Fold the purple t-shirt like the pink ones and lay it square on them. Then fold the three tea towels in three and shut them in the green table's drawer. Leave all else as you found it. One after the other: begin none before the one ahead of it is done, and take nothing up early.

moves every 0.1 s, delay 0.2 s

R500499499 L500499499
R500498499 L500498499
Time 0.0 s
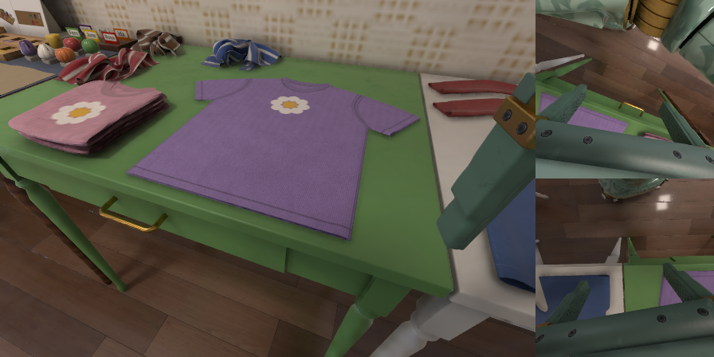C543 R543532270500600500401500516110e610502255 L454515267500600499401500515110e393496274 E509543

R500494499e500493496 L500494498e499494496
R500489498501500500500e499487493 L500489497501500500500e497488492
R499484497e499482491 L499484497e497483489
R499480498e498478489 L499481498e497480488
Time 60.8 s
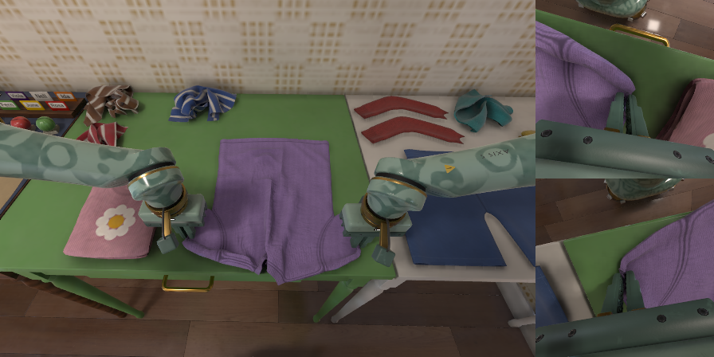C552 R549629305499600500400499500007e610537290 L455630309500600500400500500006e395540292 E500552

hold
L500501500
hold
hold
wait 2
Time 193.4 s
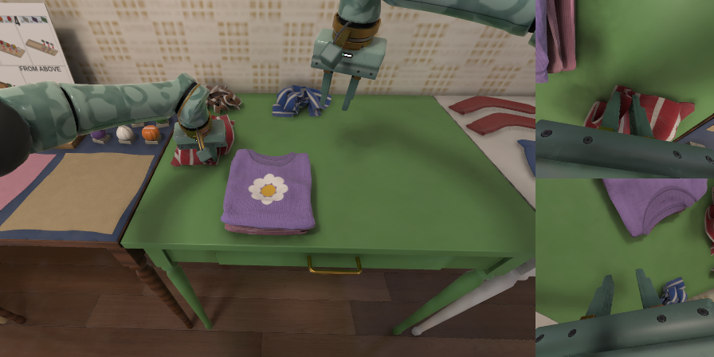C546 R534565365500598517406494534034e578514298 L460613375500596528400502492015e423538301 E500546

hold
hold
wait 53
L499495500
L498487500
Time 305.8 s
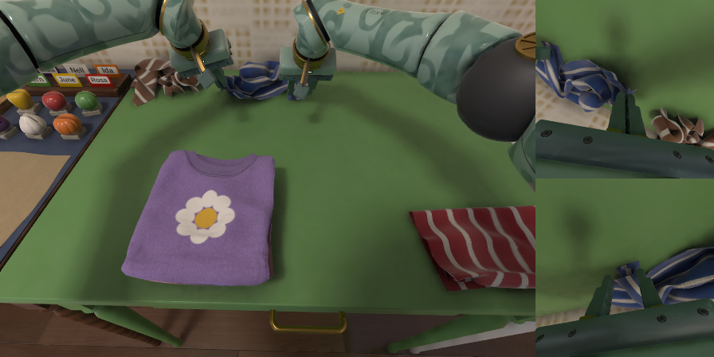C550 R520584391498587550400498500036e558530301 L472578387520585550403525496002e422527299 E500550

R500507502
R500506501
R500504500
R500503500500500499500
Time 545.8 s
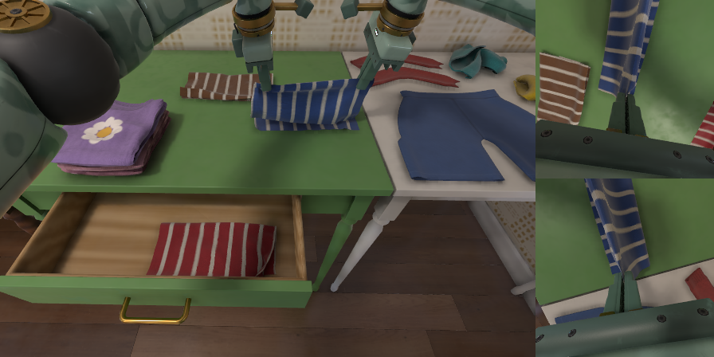C550 R551572377488597521500479598003e584521298 L498572374512597521502521402002e456524300 E500550

R500488498 L500488499
R500496499
hold
hold
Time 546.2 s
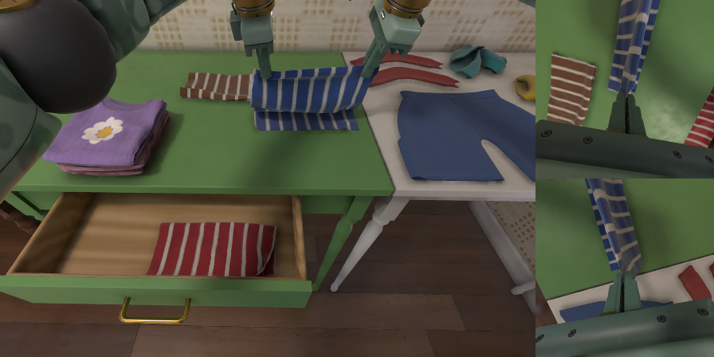C550 R551565377488597522500478597003e584517297 L498565375512597522502522403002e457520299 E500550

hold
hold
hold
hold
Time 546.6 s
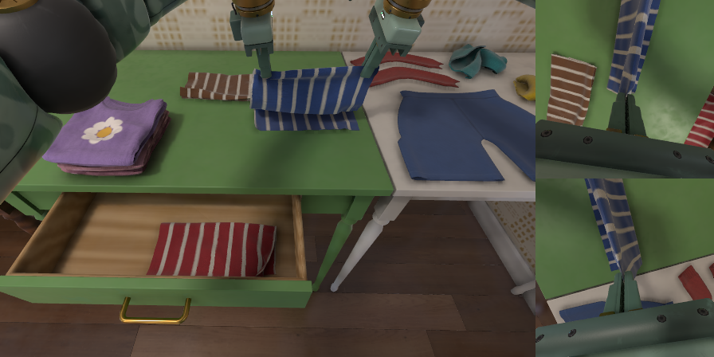C550 R551565377488597522500478597003e584517297 L498565375512597522502522403002e457520299 E500550

hold
hold
hold
hold
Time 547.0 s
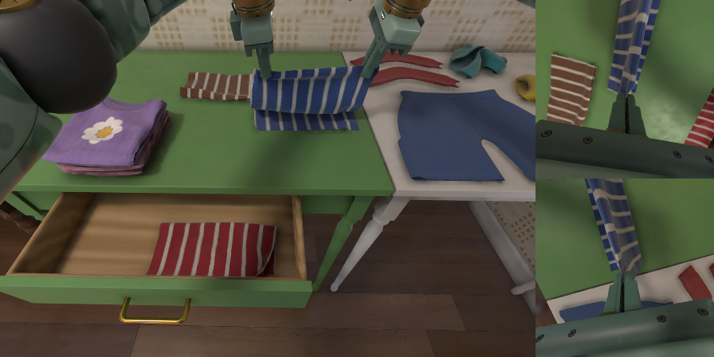C550 R551565377488597522500478597003e584517297 L498565375512597522502522403002e457520299 E500550

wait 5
R500488497501500500500 L500487498501500500500
R500476495 L499475496
R500471493501500500500 L499471494501500500500
R499473492501500500500 L499472493501500500500
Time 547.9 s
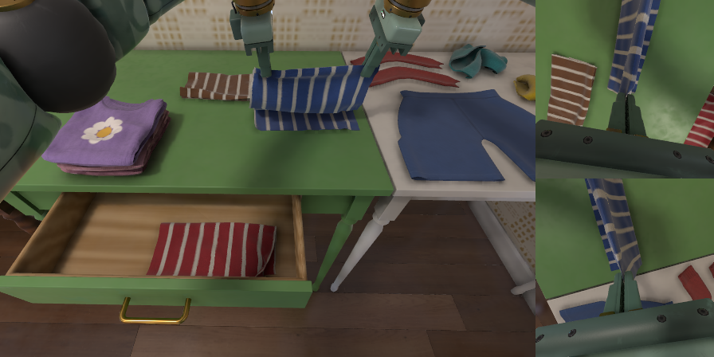C550 R551563377488597523500477597003e584516296 L498563374512597523502523403002e457519299 E500550

R499475492 L499474493
R499474491501500500500 L499473492
R498473489 L498473490
R498471487 L498471488
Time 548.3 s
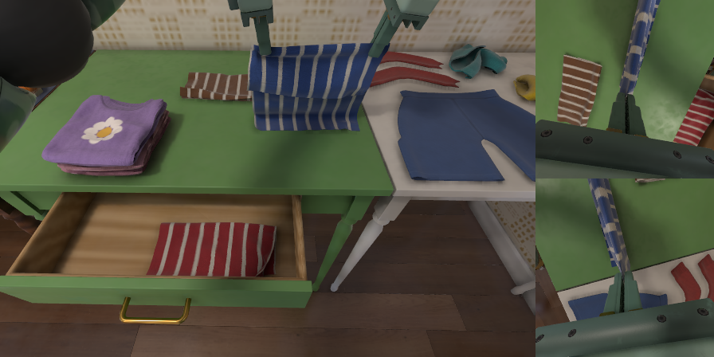C550 R551553374488596524500476597003e585510294 L498552373512596524503524403002e457513297 E500550

R498471486499500500500 L498471487
R498472485 L497473486
R497478483 L496479484499501500500
R496485482499500500500 L496485482
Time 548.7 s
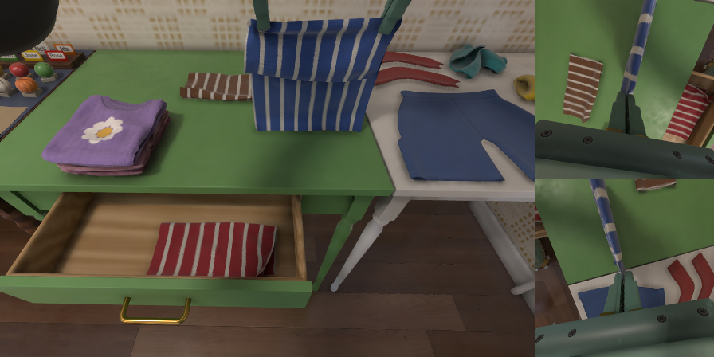C550 R550541370488596524500476597003e586504291 L497540368512596524503524403002e455506295 E500550

R495492480498500500500 L494492481498500500500
R492497478498500500500 L491497479
R489499476498500500500 L488499476498500500500
R486499474497500500500 L486499474497501500500
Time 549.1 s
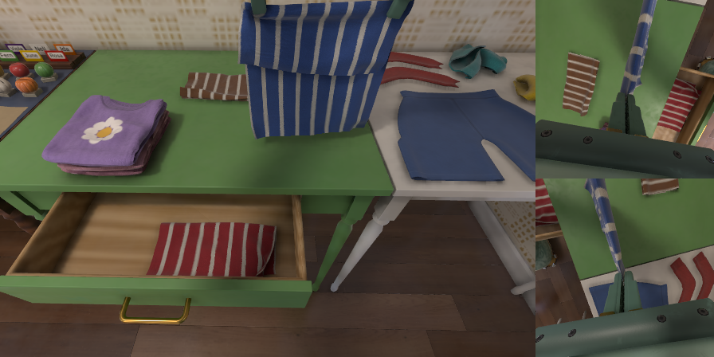C550 R549532361488597522500478597003e589499288 L495532361512597523502522403002e447500293 E500550

R484499472496500500500 L483499472496501501500
R482500471496500500500 L481499471496500501500
R481500470497500500500 L479500470496500500500e467501495
R479499469497500500500 L478500469496500500500
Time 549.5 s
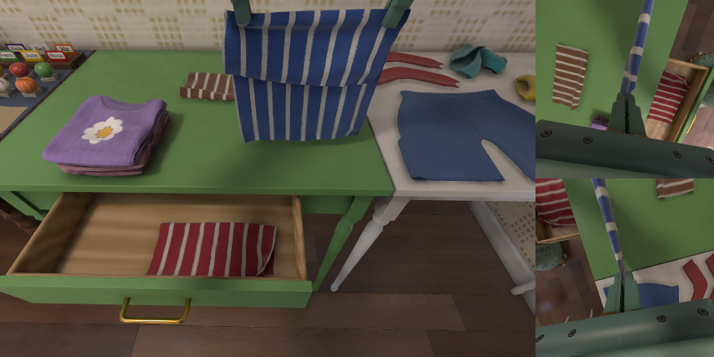C550 R543532350488598518500482598003e593497285 L490532350512597519501519402002e432497292 E500550

R478499470496500500500 L477500470496500500500
R478500470496499500500 L477500470496500501500
R479499471496499500500 L477500471496500501500
R479499472496500500500 L478499472496501501500
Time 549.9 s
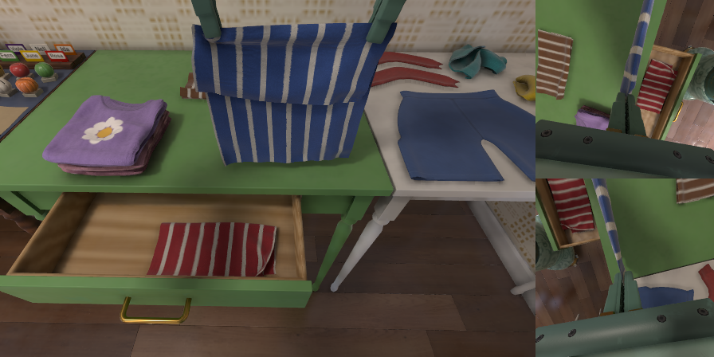C550 R534533337488598514500486599003e594496283 L481532337513598514502514401002e417498289 E500550

R478500473497500500500 L477500473496501500500
R478502473497500500500 L477502473496500500500
R476503472497500499500 L475503473497500501500
R474504472497500499500 L473504473497500502500
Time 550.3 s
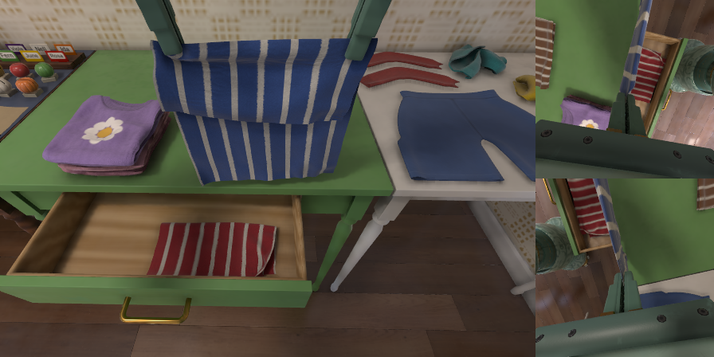C550 R524533325488599509500491600003e592494283 L471532325513599509501509400002e405498283 E500550

R473506473497500499500 L472506473497500502500
R474508474497500500500 L473508474496500501500
R475509475497500500500 L474509475
R478509477497500499500 L477509477497501501500
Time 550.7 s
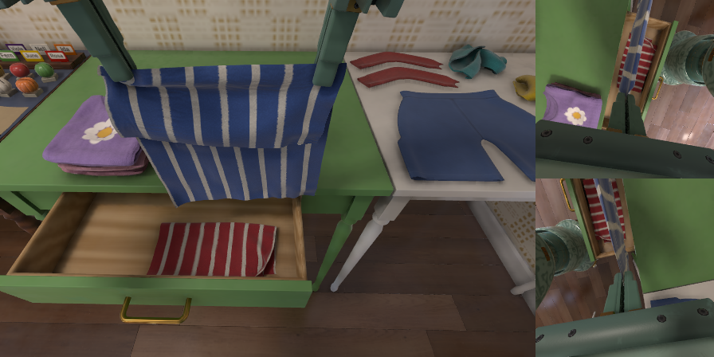C550 R513535313489599505500495600003e586494285 L460534313512599505501505400002e394501276 E500550

R483509479 L481509480
R487510482498500500500 L486509482498500501500
R490511484 L490510484
R493512486 L492512486498500501500
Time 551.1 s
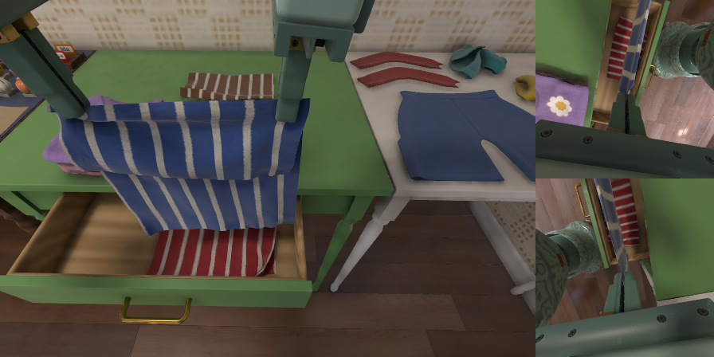C550 R504539303490599501500498600003e580494288 L451539303512599502500502400002e384505269 E500550

R494514487499500500500 L493514487
R495515488 L493515488
R495517489499499500500 L494517490499500501500
R496518490 L496518492
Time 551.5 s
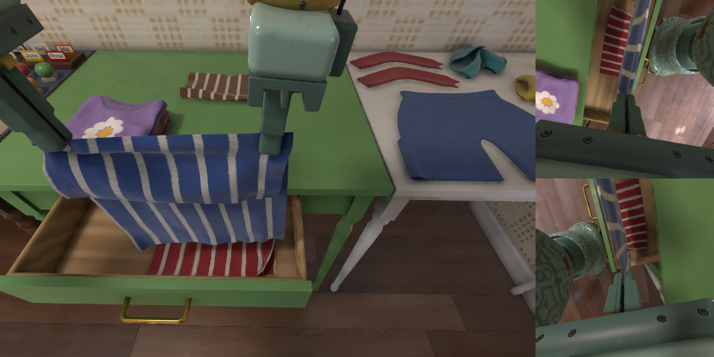C550 R500544297489599500500500600003e578497290 L447544296511599500501500400002e379509265 E500550

R498519492499500499500 L497519493
R500519494 L498519494
R500512497 L499512497
hold
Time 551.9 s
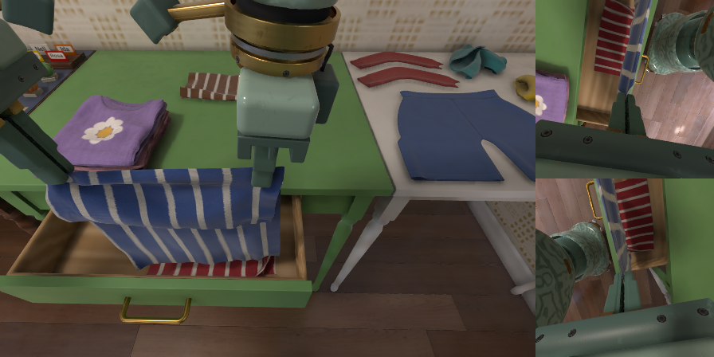C550 R498552292490599499499501600003e576500293 L445552292511599499501499400002e376514263 E500550

hold
hold
hold
hold
